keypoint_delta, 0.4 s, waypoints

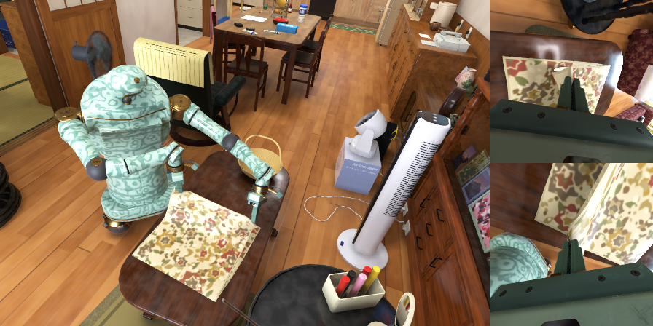R -217 968 995, 9 100 -3, 25 -5 -97, 3. L 124 969 842, -11 87 -49, -44 -48 -76, 3. Camera 1598, 5 62 78, 100 -9 0

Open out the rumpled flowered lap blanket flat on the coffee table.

R478417441511499493501500501 L476421459505482477503481467
